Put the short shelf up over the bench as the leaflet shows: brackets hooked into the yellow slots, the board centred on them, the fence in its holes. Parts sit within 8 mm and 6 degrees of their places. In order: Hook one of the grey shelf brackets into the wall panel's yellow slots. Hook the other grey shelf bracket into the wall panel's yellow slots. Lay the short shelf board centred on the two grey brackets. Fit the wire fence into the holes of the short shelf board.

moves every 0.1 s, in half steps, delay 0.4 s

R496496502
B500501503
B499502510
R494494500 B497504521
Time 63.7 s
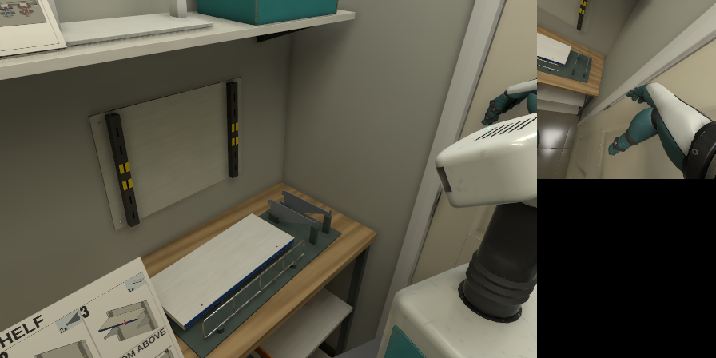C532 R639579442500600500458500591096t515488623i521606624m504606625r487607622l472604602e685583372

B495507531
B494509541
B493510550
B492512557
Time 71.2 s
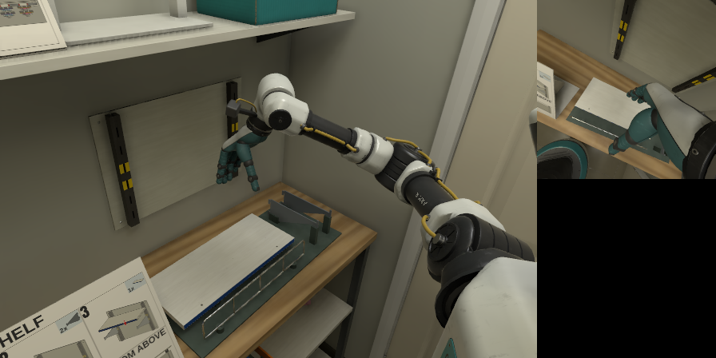C532 R486618433502593462432529568096t515488623i521606624m504606625r487607622l472604602e576598421

R499498497500500500500
hold
hold
hold
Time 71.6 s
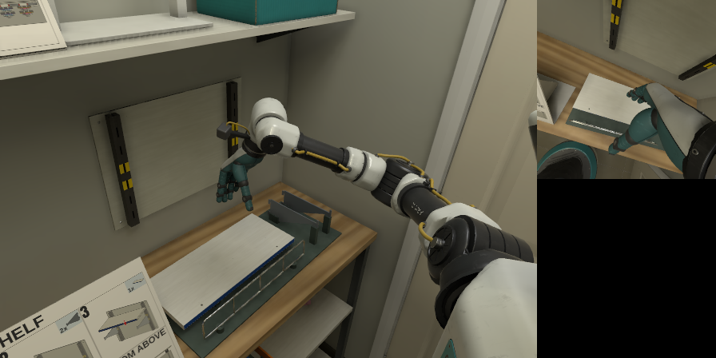C532 R485626433501592460438532571096t515488623i521606624m504606625r487607622l472604602e575603420

hold
R500496496
R501494494
R500494496
R499494497
hold
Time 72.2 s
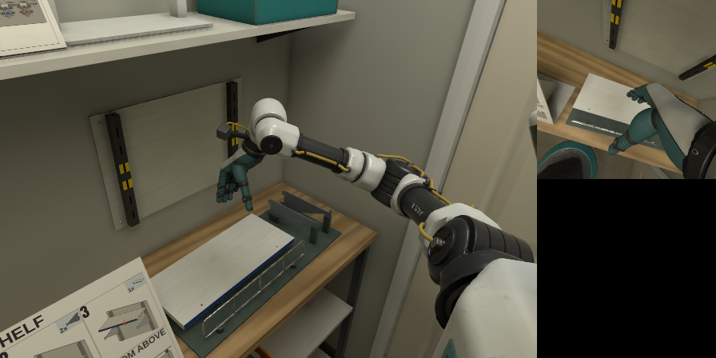C532 R485626433501592460438532571096t515488623i521606624m504606625r487607622l472604602e575603420

hold
R498504510500510500500t500502501i500498501m500498500r500498500l500498501
R495514526501520503500t500512501i500488501m500488500r500488500l500491505
R495526546502534505500t500511501m500488500l500492504
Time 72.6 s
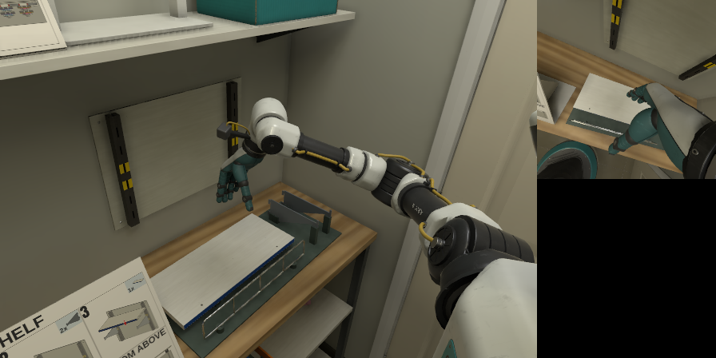C532 R485626432501592460438532571096t515488623i521606624m504606625r487607622l472604602e575603420

R495536564503544508500t500513500i500488500m500488500r500489500l500493503
R499542576504552511500t500511500i500489500m500488500r500488500l501489503
R503546580506554511500t500513500i500488500m500488500r500488500l500487502
R511548584508556510500t500514500i500488500m500488500r500488500l500489500
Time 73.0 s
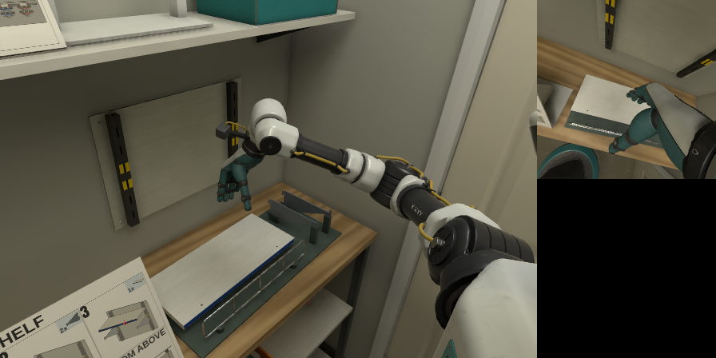C532 R484628436496592460444531577088t515495624i521597626m504599625r488599622l472599605e575605419

R519550585510554511500t500512500i500489500m500488500r500488500l499493499
R528552585513554510500t500510500i500493500m500489500r500489500l500493499
R536552586517554512500t500502500i500495500m500495500r500495500l500495500
R545556586518552513500t500502500i500496500m500497500r500497500
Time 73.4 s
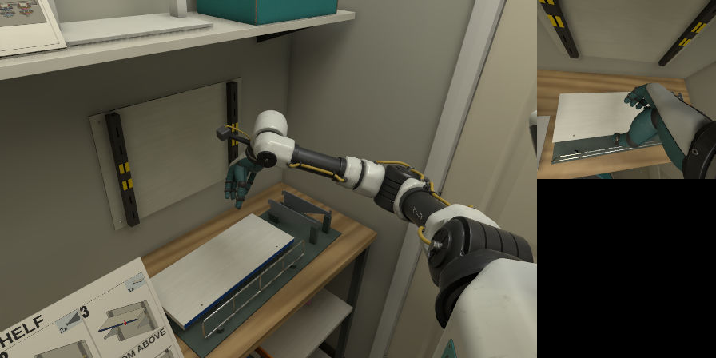C532 R484637452477592468474526593059t515510624i521583626m504584625r488585622l473583611e577608418

R554556586521552512500t500502500
R564558581523550512500t501514498i500492499m500495499
R570558578526548511500t500505499i500497499m500498499r500499500
R582558572527544512500t500499500i500501500m499500500
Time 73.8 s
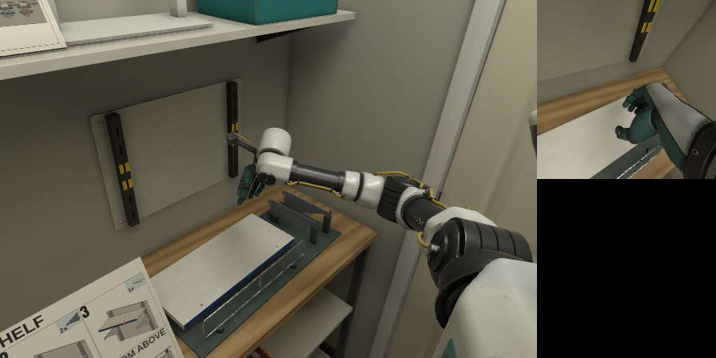C532 R489649472460591488509517598039t515520624i521574626m504573625r488574622l473575609e580613416

R586558563530538511500m500502501
R586556552531532509500
R579550538527524508500
R562538523520516505500
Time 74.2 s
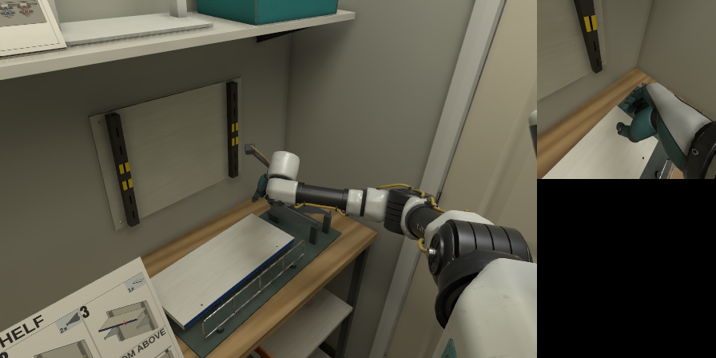C532 R502661490454587518541504591026t516528623i521568625m504570625r488572622l473574609e583620413

R542524514514510504500
R518510504
R506500501
R499496497
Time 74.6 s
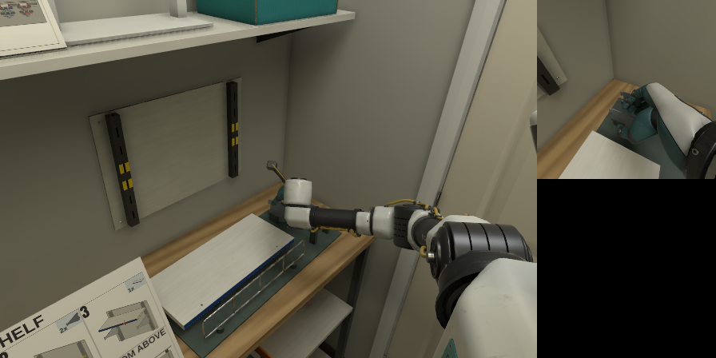C532 R519672502455578543559490580034t515523624i521571625m504572626r488572622l473574609e588625409

hold
hold
R501508498
R501524498
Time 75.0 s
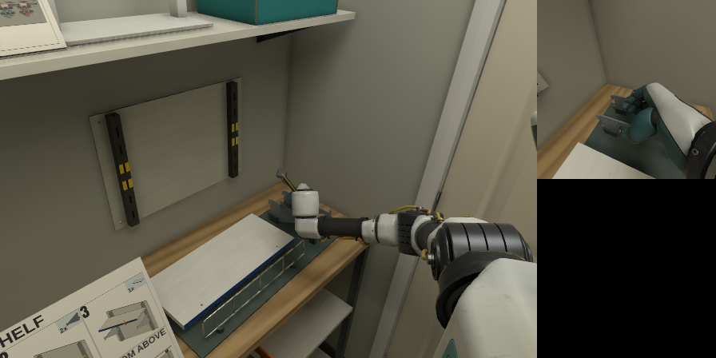C532 R523675503455576548562488578034t515523624i521571625m504572626r488572622l473574609e588626408

R502534496
R502536496
R501532498
R501528498
R499514497
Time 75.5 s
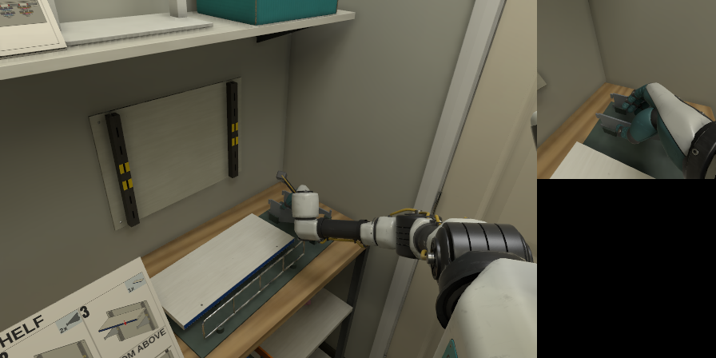C532 R523678504455576547562488578034t515523624i521571625m504572626r488572622l473574609e586630406

R500504496
hold
Rt500505500i500495500m500494500r500495500l500495500
hold
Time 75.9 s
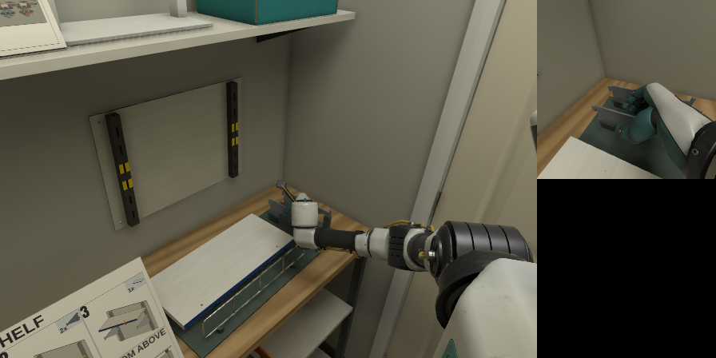C532 R523686504455576547562488578034t515523624i521571625m504572626r488572622l473574609e582635403

Ri500495500m500494500r500495500l500495500
Rt500504500i500495500m500494500r500495500l500495500
Ri500495500m500494500r500495500l500495500
Rt500503500i500495500m500494499r500495500l500495500
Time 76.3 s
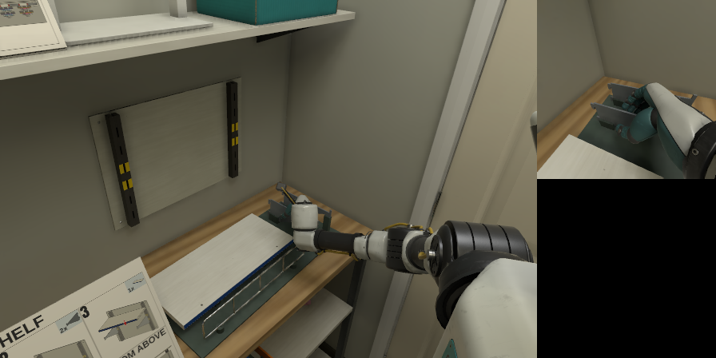C532 R523686503455576548562488578026t515526624i521567625m504567626r488568622l473571609e582635403

Rt500503500i500495500m500494499r500495500l500495500
Rt500504500i500495500m500494500r500495500l500495500
Rt500504500i500494500r500494500l500495500
Rt499504500i500494500m500495500r500494500l500495500
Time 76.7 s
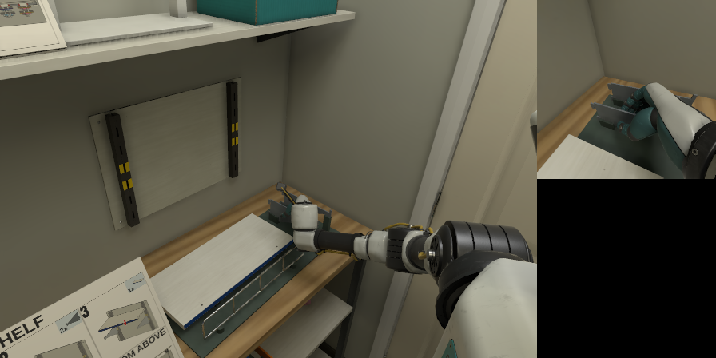C532 R523686503455576548562488578016t515530624i521562625m504560626r488563622l473565609e582635403

Rt499504500i500494500m500495500r500494500l500495500
Rt500504500i500495500r500495500l500495500
Rt500505500l500496500
Rt500504499i500496499m500499499r500495500l500494500
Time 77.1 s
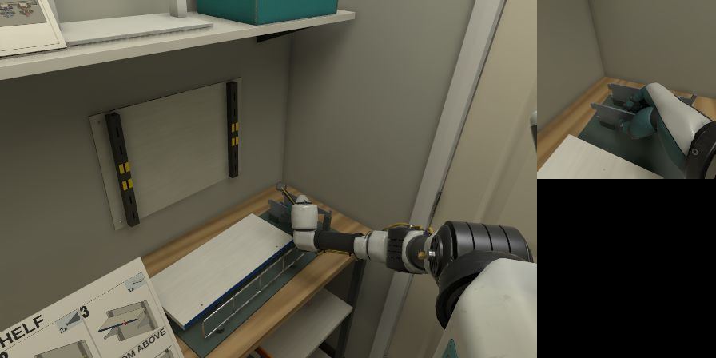C532 R523686503455576548562488578006t515534624i521555626m504554626r488556622l472558609e582635403

Rt501511496i499493497m500497498
Rt502517493i499490495m500496497
Rt502518493m500496498
Rt502518493i499488495m501495498r501496498
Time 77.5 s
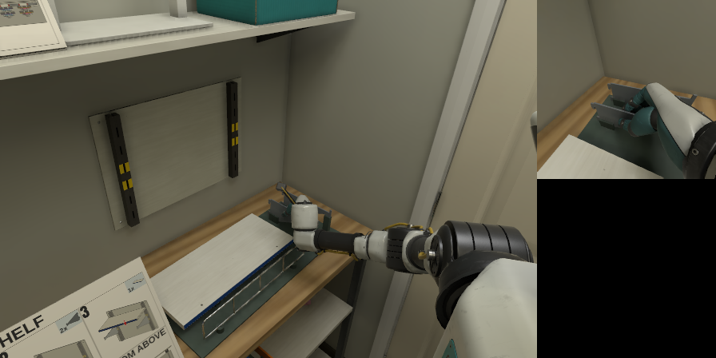C532 R523686503455576548562488578000t515536625i521552626m504551626r488550622l472553609e582635403

hold
R501494498
R501492498m500495498
hold
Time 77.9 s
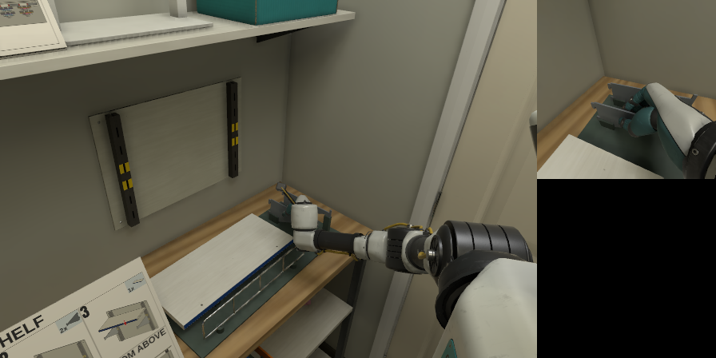C532 R523686504455576547562488578000t515538624i521552626m504550625r487548622l472549609e582635403

hold
hold
R501480498
R501468498
R502458496
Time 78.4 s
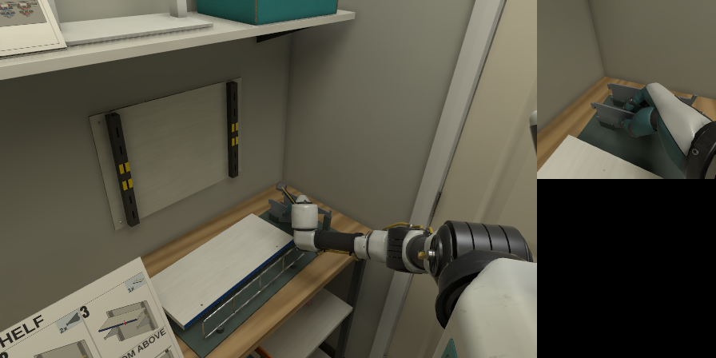C532 R523686504455576547562488578000t515538624i521551626m504550625r488548622l472549609e583634403

R502456496
R501444498
R498434495
R482426486
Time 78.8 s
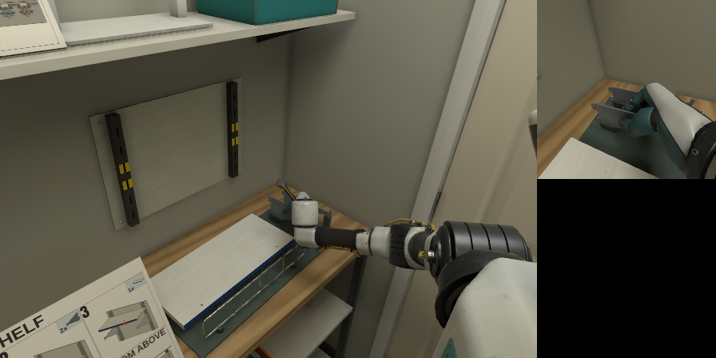C532 R523682504455576548562488578000t515538624i521551626m504550625r488547622l472549609e585631405

R464422473
R443432457500502500500
R423444446
R413454439500502500500
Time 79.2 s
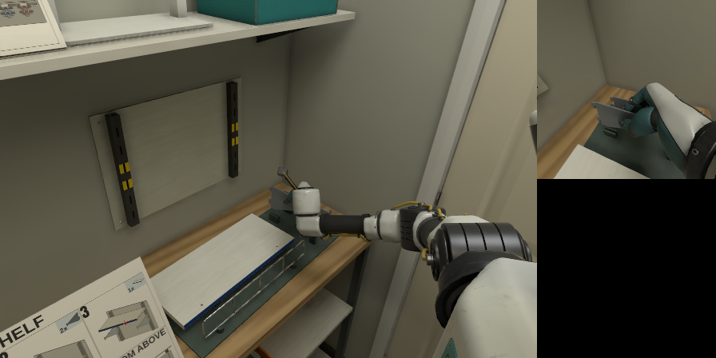C532 R523672503455575548562488578000t515538624i521551626m504549625r488547622l472549609e590624409

R412456438
R412456438
R412456438
R412454436502502501500
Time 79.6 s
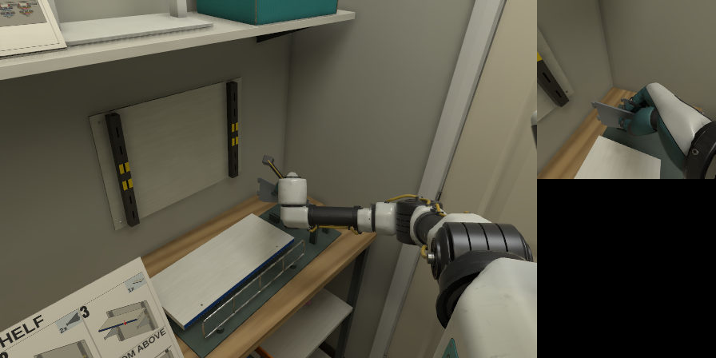C532 R509658493456576548563488577000t515538624i521552626m504549625r488547622l472549609e584625409

R414456437
R415456440
R413456439500500500500t500518493m500496498r500498499
R414454437
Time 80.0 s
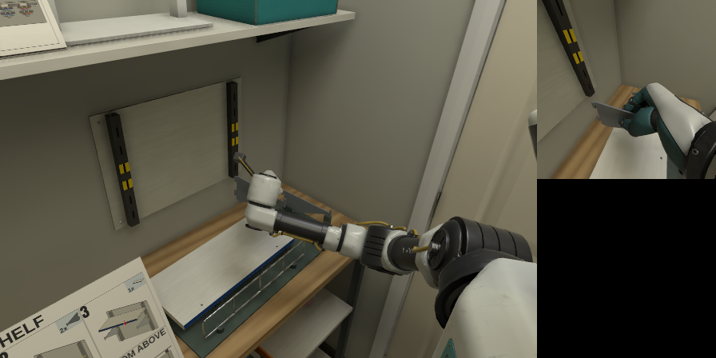C532 R490650481456575549563487576000t515538624i521551626m504549625r488547622l472549609e564638400

R416456438500502500500
R418456439
R416456438
R418454439
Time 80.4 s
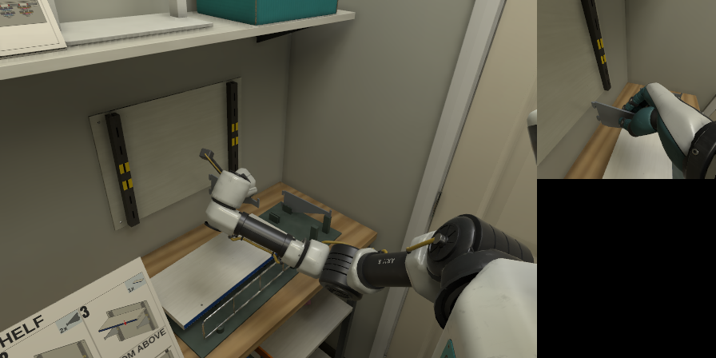C532 R472642469457576549564487576000t515538624i521552626m504549625r487547622l472549609e541641389

R418454439
R416454438501502503500
R416456438
R422458443
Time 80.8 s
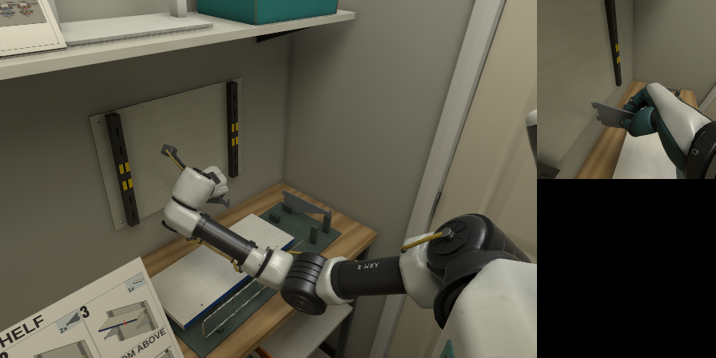C532 R457635458457576549564487575000t515538624i521552626m504549625r487547622l472549609e526638380

R434462453
R453470477500500500500
R470478498
R489486506
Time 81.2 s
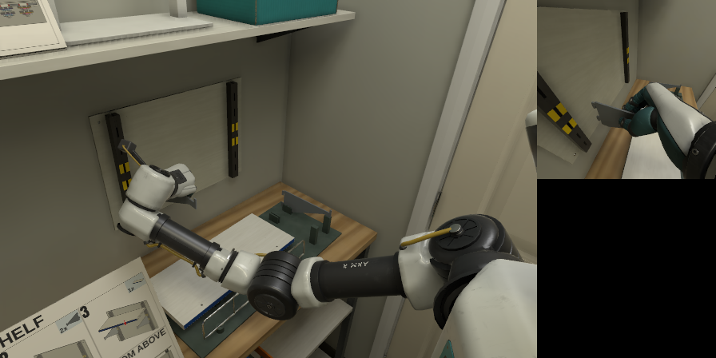C532 R437626445457575550565487575000t515538624i521552626m504549625r487547622l472549609e507625368

hold
hold
hold
hold
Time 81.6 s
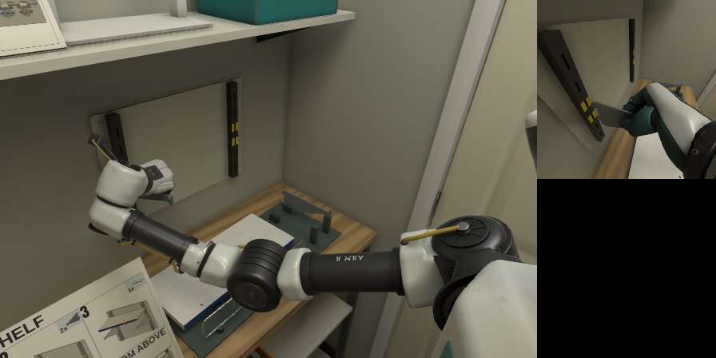C532 R430622443458575550565487575000t515538624i521552626m504549625r487547622l472549609e501616366

R502494496
hold
R501494498
R497496501502498496500
R495494502504496495500
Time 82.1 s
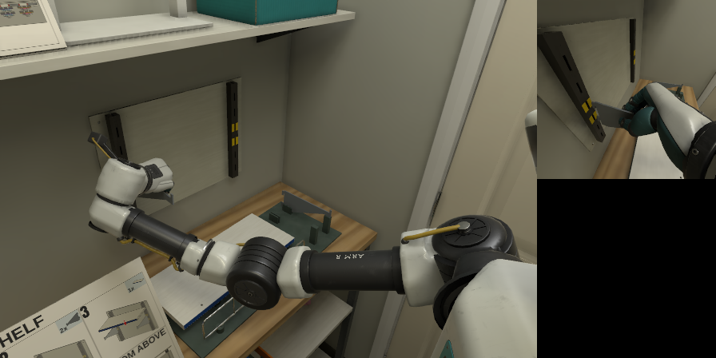C532 R430622443457575550565487575000t515538624i521552626m504549625r487547622l472549609e501616366

R492494503504496495500
R494494504502498496500
R494494504
R494494504
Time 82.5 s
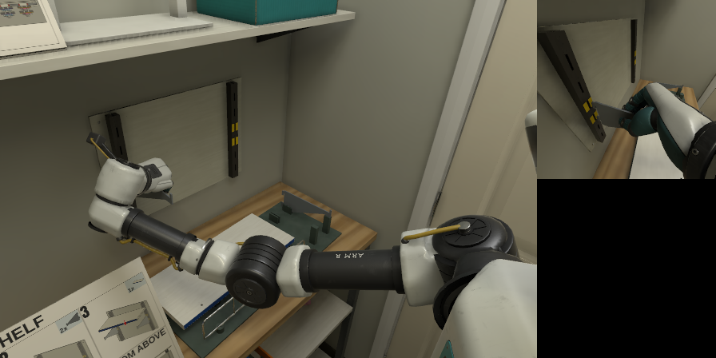C532 R429622444458576550564486575000t515538624i521552626m504549625r487547622l472549609e501615366

R494494504
R496494505
R497494503
R497496503
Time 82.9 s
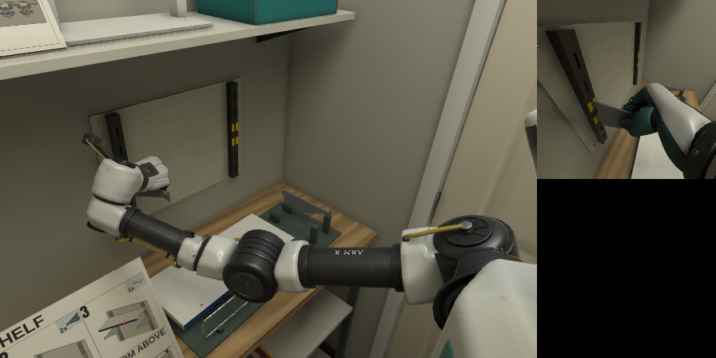C532 R427622445459576550563484576000t515538624i521552626m504549625r487547622l472549609e499612367

R497500501
R500502500
R500508500
R500510500
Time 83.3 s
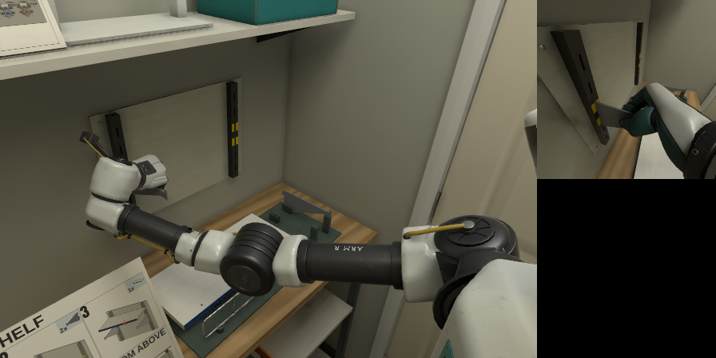C532 R425622447459576550563484576000t515538624i521552626m504549625r487547622l472549609e499609367

R501510498
R501508498
R501508498
R501506498
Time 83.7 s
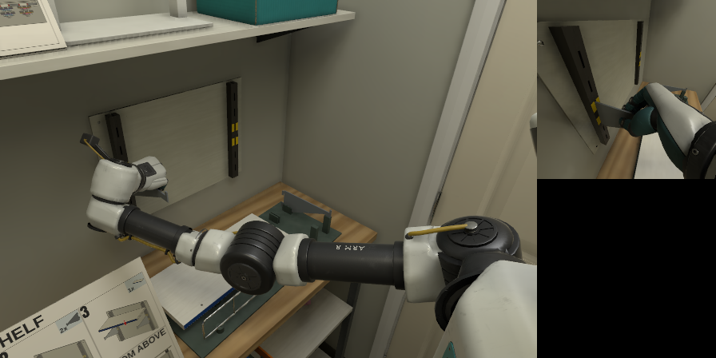C532 R425623447459576550563484576000t515538624i521551626m504549625r487547622l472549609e498609367

hold
hold
hold
R501496498
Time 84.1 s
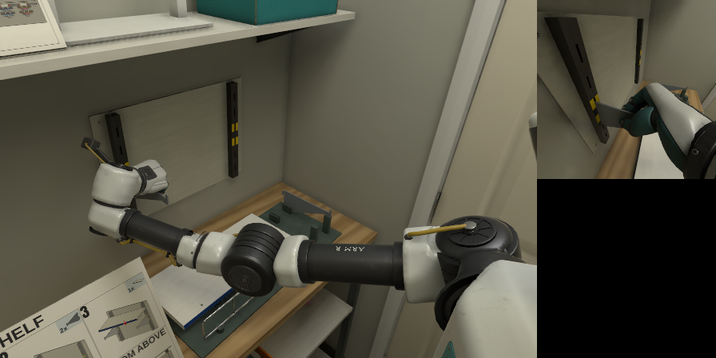C532 R425625447459576551563484576000t515538624i521552626m504549625r487547622l472549609e499610367

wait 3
Rt500511497i499493498m500498499
Rt500502500i500499500m500499500r500499500
Rt500498500i500502500m500502500r500502500l500502500
Rt500497500i500504500m500504500r500505500l500504500
Rt501493499i500511500m500514501r500511500l500509500
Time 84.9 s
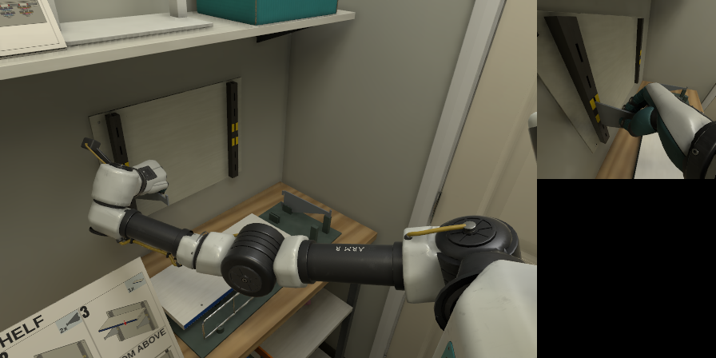C532 R425625447459576550563484576000t515538624i521552626m504550625r487547622l472549609e499610367

Rt501493499i500509498m500510500r500515501l500511500
Rt501496500i501513500r500509500l500508500
Rt500501500i500504499r500505500l500507500
hold
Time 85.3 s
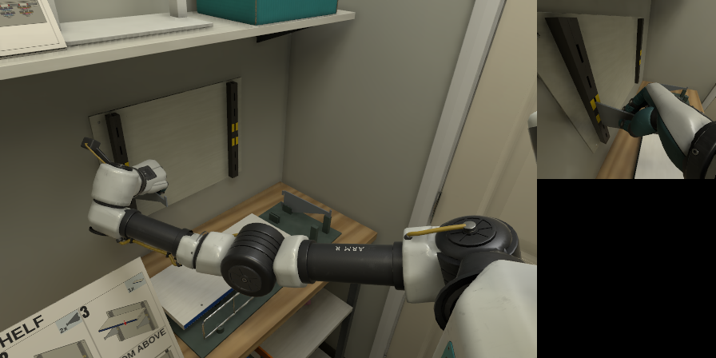C532 R425625447459576550563484576003t514534625i520552626m504552625r487550622l472552609e499609367

Rt500503500
Ri500499500
hold
hold
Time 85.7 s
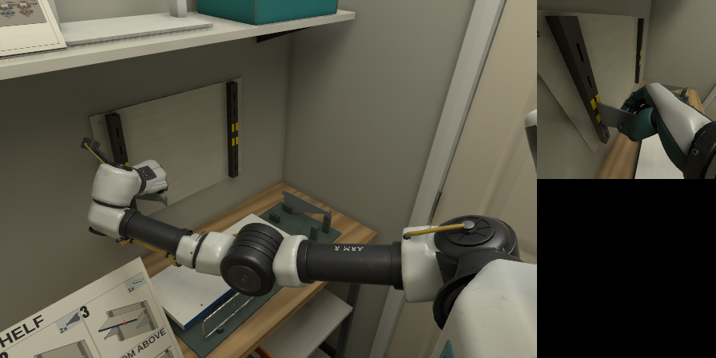C532 R425625447459576550563484576018t515530624i521564626m504561625r487562622l472563609e499610367

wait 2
R504496495
hold
R504498495
hold
R503496497
